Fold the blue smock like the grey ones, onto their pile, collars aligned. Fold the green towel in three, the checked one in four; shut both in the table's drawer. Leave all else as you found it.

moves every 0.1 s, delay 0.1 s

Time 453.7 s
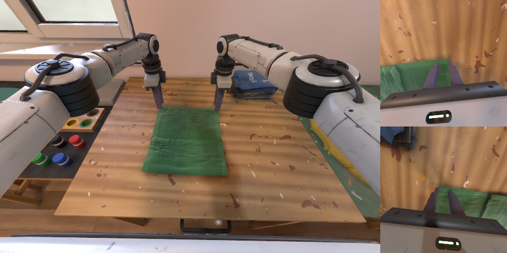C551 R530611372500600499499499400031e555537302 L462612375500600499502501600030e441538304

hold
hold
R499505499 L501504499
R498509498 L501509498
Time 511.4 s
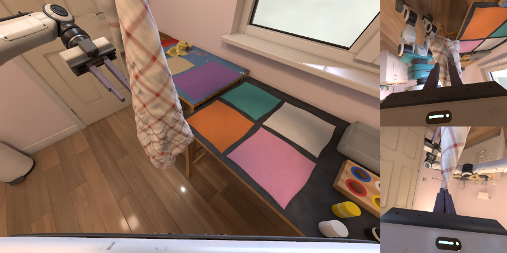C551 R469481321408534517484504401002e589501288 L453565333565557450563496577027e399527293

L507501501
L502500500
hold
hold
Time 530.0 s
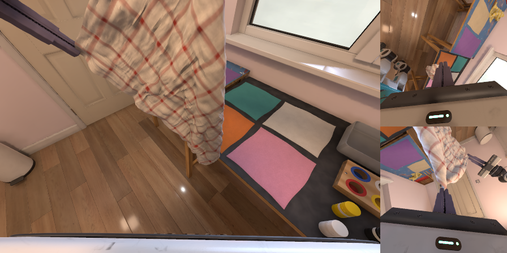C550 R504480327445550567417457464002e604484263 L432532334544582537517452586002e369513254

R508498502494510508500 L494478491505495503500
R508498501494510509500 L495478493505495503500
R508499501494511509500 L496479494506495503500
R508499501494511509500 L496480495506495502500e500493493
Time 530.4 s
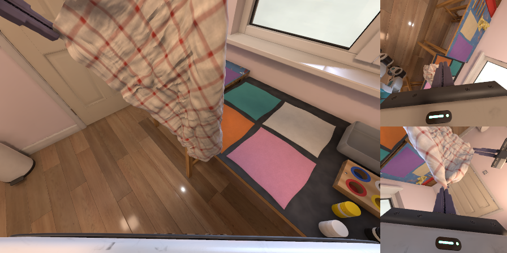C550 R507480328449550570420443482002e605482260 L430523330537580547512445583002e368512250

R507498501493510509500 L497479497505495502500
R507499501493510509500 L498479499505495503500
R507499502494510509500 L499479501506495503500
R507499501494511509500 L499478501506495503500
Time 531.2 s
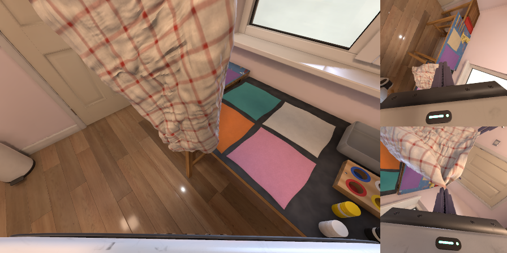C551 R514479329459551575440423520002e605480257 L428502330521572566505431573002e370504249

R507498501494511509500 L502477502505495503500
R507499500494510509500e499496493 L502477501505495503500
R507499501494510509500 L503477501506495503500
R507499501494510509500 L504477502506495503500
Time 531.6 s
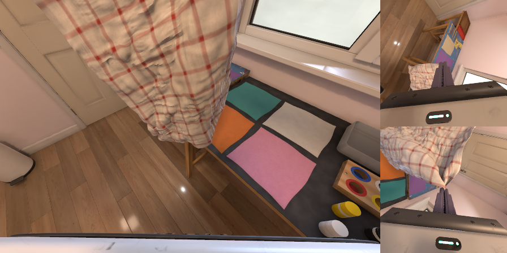C551 R517478329463553576453418534002e604478255 L429493330514568572503427568002e373498249

R507499502494511509500 L504477501506495502500
R508499502493510509500 L505477501506495502500
R506499501494509509500 L505478502506496503500
R506499501495509508500 L505481502505496503500e509486499
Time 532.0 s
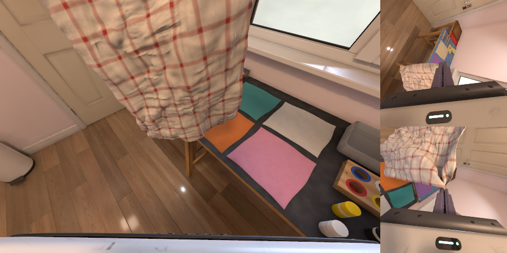C550 R520478330468556576471417548002e603477254 L431483331506561579501421561002e377492250

R505499500496507505500 L503486501504497502500e507489498
R503499500497504504500 L502489500503498501500
hold
R501500501499501501500
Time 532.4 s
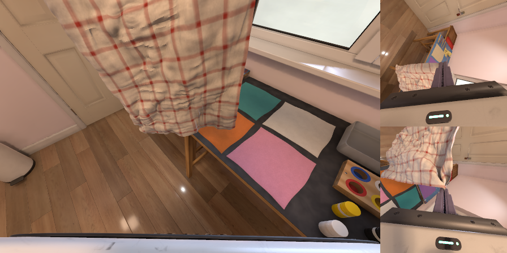C550 R522477330470557576482418555002e602476254 L433478331501557582501418557002e381488250

R500500500500501500500 L500500500
hold
hold
hold
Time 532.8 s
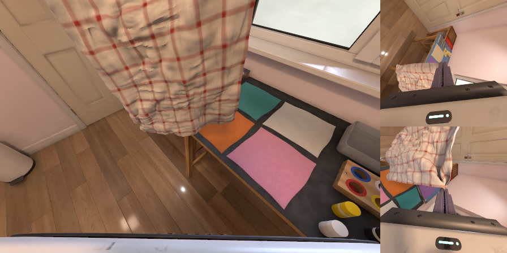C550 R522477330471557576483418555002e602476253 L433477331501557582501418557002e381488250

hold
hold
hold
hold
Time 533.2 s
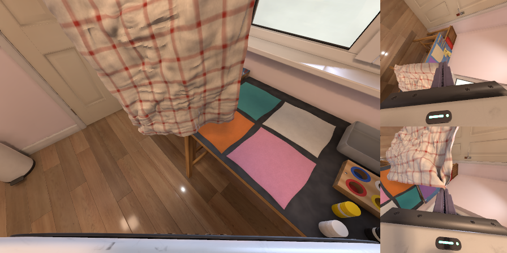C551 R522477330471557576483418555002e602476253 L433477331501557582501418557002e381488250

hold
hold
hold
hold
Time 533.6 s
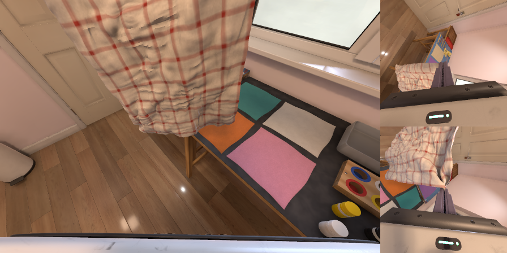C551 R522477330471557576483418555002e602476253 L433478331501557582501418557002e381488250

hold
hold
B499500501
B496500506
B489500517
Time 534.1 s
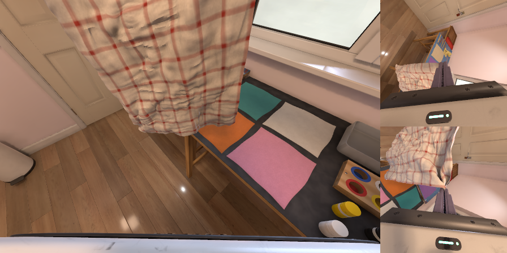C551 R522477330470557576483418555002e602476253 L433478331501557582501418557002e381488250

B481499529
L498499497 B473499541
R499499498 B467499551
L499499498500499500500 B462498559
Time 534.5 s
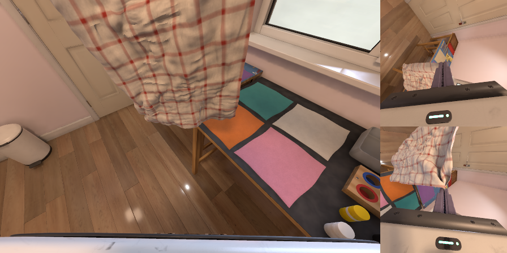C551 R522477330470558576483418555002e603476253 L432478331501557582501418557002e381488254

B457497566
R500500499 B454497572
B452497575
R499500499500499500500 L499500499 B451497577
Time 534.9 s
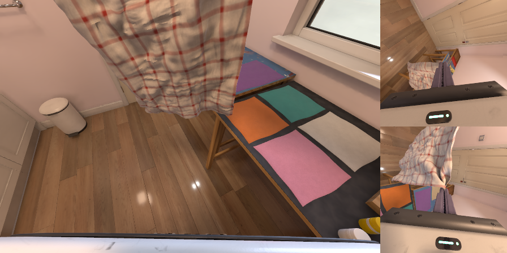C550 R521478330471557576483418555002e602476254 L432477331500557582500418557002e381487250

B451496576
B452496574
B455497569
R501500501 L501500501 B460498563
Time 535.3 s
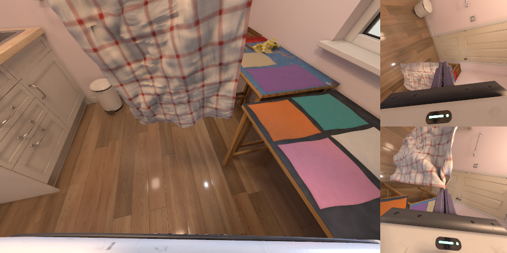C550 R521478330470558576482418555002e603476254 L432477331500557582500418557002e382488256

B466498555
B471498545
R502500501 B478499534
R502500500 L502500501 B485500523
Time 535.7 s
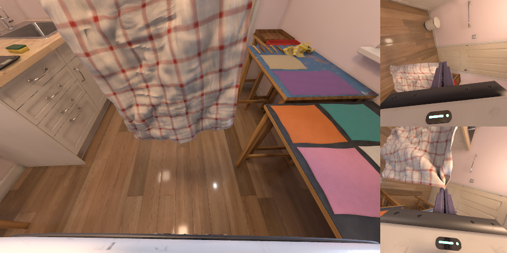C550 R521477330470558576482418555002e602476254 L432477331500557582500418557002e381488253

B493500511
R501501502 L501501503 B496500503
B492500499
B484500499
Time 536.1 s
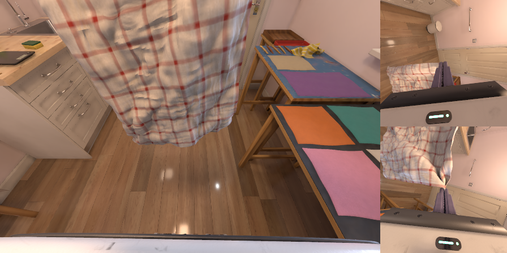C551 R522478330470558576482418555002e602476253 L433478332500558582500418558002e381487250

B475500500
B466500501
B459500501
B453500500
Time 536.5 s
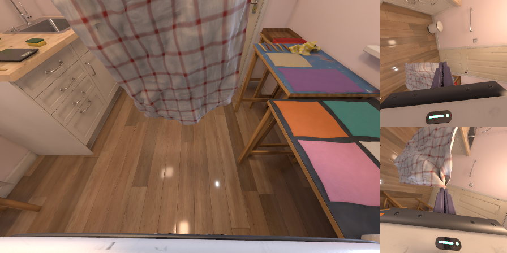C551 R522477330470558576482418555002e602476253 L432478331500558582500418558002e381487250

B448500500
B443500500
B438500500
B435500500
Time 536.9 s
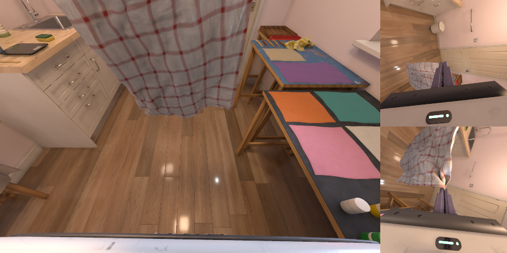C551 R522477330470558576482418555002e602476257 L432478331500557582500418557002e381487253

B432500501
B431500501
B430500500
B430500500
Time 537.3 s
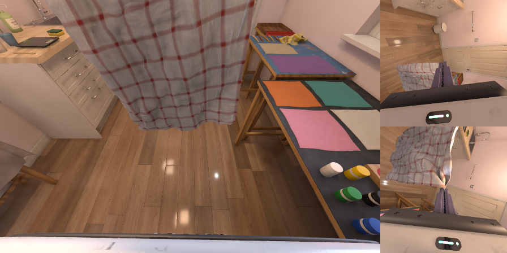C550 R522477330470557576482418555002e602476258 L432477331500557582500418557002e381487254

B430500500
B433500501
B436500501
B440500500
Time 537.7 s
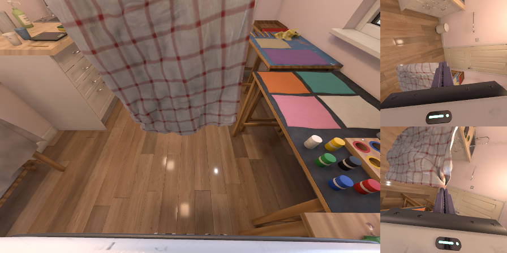C550 R522477330470557576482418555002e602476257 L432477331500557582500418557002e381487254

B444500500
B449500500
B455500500
B462500500
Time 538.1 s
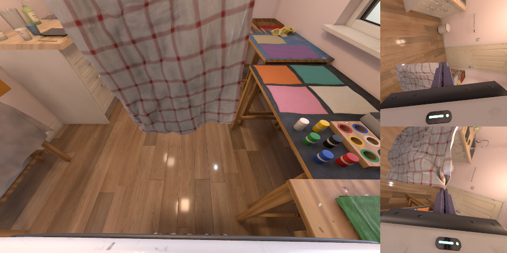C550 R522477330470557576482418555002e602476256 L432477331500557582500418557002e381487253

B470500500
B477500500
B485500500
B493500500
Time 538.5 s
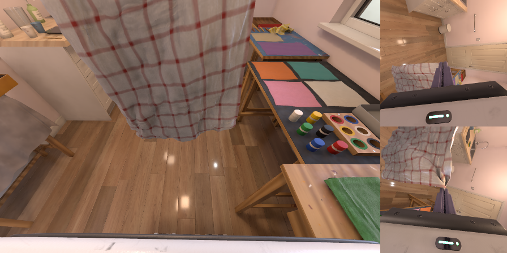C550 R522477330470557576482418555002e602476255 L432477331500557582500418557002e381487251

B498500498
B498500493
B495500486
B492500479
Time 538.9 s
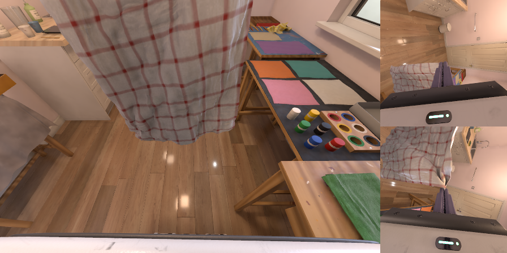C551 R522478330470558576482418555002e602476254 L432478331500558582500418558002e381487250

R501499498 L501499499500501500500 B490500472
R501500499500501500500 L501500500 B488501466
B486501459
B484501453
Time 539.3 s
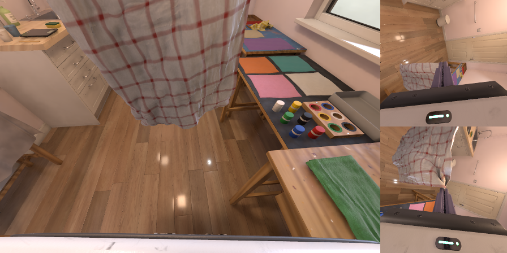C551 R522478330470558576483418555002e601476256 L433478332501558582501418558002e380487249

L501499499 B482501448
R501500500 B480501443
R501500500 B479501438
L500500500 B478501434
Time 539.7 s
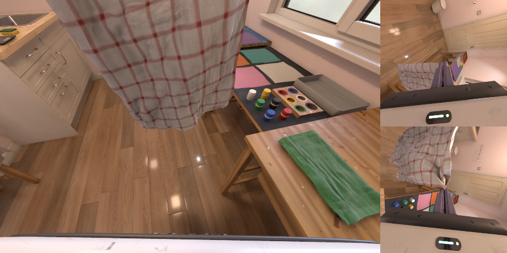C551 R522478330471558576483418555002e601476257 L433477331501558582501418558002e380487249

B476501430
B475502426
B474502423
R500499499 B473502421
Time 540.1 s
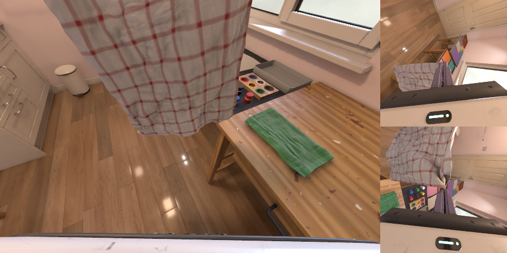C551 R522478330470557576483418555002e601476258 L433478332501558582501418558002e380487248

L500500500 B472502419
B472502417
B472502416
L500500500 B471502416
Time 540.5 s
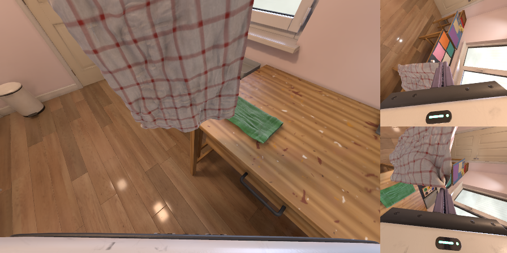C551 R522477330470557576483418555002e602476253 L433478332501558582501418558002e381487251

B471502417
B472502418
B473503419
B473502420
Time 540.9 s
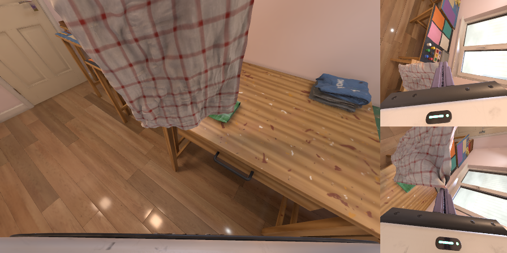C550 R522477330470557576483418555002e601476258 L433477332501558582501418558002e380487248

B474502423
B475502426
B476502430
B477501434
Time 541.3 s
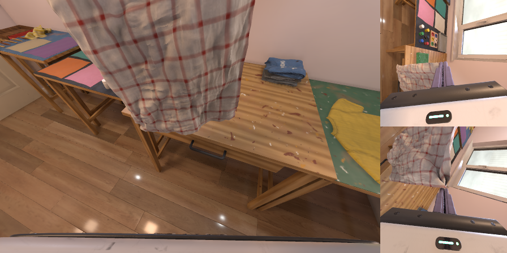C550 R522477330470557576483418555002e602476253 L433478332501558582501418558002e381487251

B479501438
B481501443
L499500500 B483501448
B484501454
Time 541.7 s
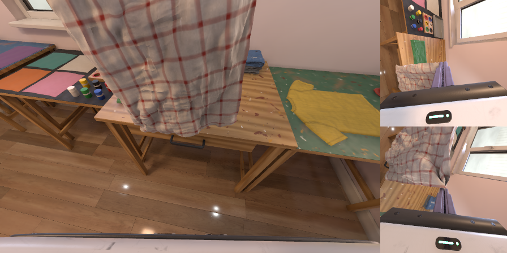C550 R522477330470557576483418555002e601476256 L433478332501558582501418558002e380487249

R499500500 B486500460
R499500500 L499500499 B488500466
B491500472
B493500479
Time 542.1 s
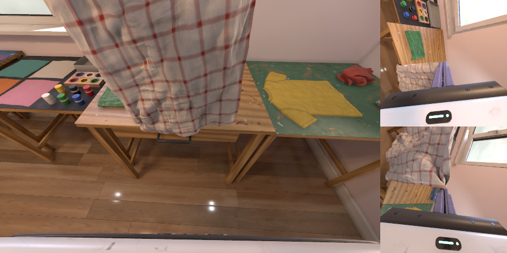C550 R522477330471557576483418555002e602476255 L433478331501558582501418558002e381487250

R499500501 B495500486
R499500501 L499500500 B497500493
hold
hold
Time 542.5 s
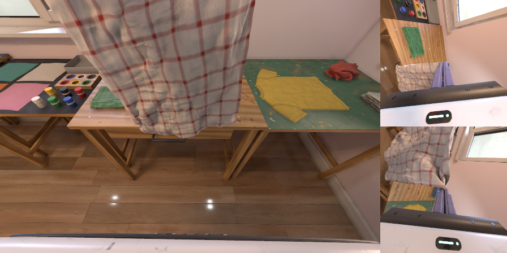C550 R522477330471557576483418555002e602476254 L433478331501558582501418557002e381488250

hold
hold
R500500499
hold
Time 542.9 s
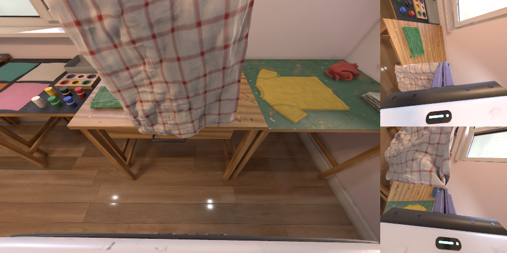C550 R522477330471558576483418555002e602476254 L432478331501558582501418557002e381488250

hold
hold
hold
R500500500
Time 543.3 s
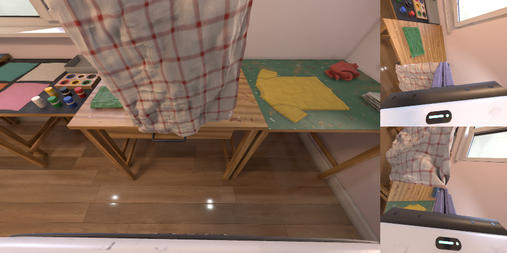C551 R522477330471558576483418555002e602476254 L432478331501558582501418558002e381488250

hold
hold
hold
hold
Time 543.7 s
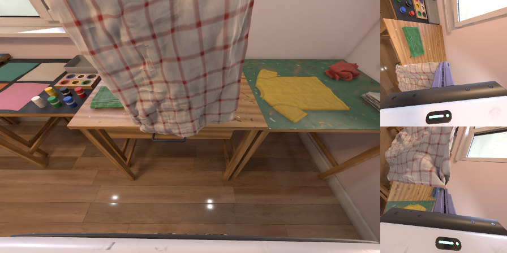C551 R522477330471558576483418555002e602476254 L432478331501558582501418558002e381488250

hold
hold
hold
hold
hold
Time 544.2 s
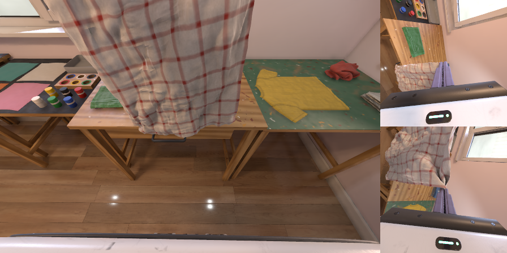C551 R522477330471558576483418555002e602476254 L433478331501558582501418558002e381488250

hold
hold
hold
hold
